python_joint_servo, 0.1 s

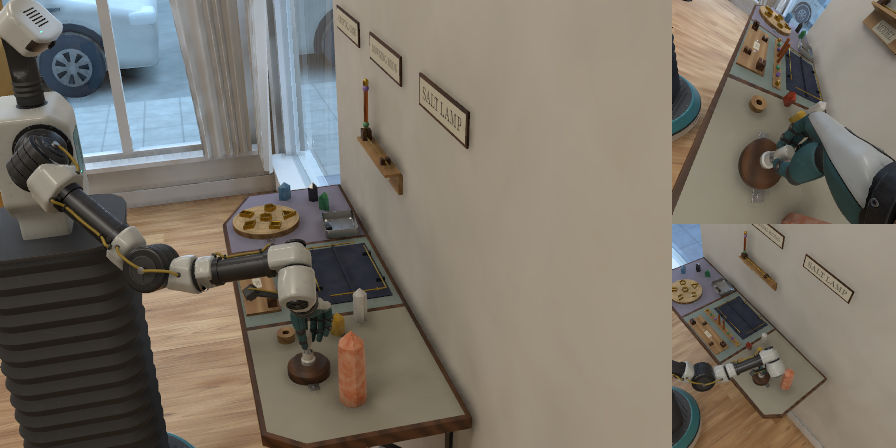R joints 42 33 55 61 -97 -81, 520 -419 88, 0 0 -100, 37 93 0, 14, tips 15 33 124, 21 62 125, 4 63 125, -13 59 122, -28 60 109. Torso joints 445. Base. Camera 330 -1784 1049, 17 88 -44, 98 -21 -4
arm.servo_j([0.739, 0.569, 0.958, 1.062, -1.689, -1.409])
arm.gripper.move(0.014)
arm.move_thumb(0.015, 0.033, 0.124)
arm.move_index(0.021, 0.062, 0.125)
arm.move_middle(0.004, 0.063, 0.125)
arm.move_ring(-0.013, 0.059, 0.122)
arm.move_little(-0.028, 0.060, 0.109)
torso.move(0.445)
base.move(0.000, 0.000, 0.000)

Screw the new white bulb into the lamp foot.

arm.servo_j([0.576, 0.614, 1.197, 1.099, -1.533, -1.073])
arm.gripper.move(0.000)
arm.move_thumb(0.018, 0.057, 0.115)
arm.move_index(0.020, 0.048, 0.121)
arm.move_middle(0.004, 0.056, 0.123)
arm.move_ring(-0.013, 0.057, 0.122)
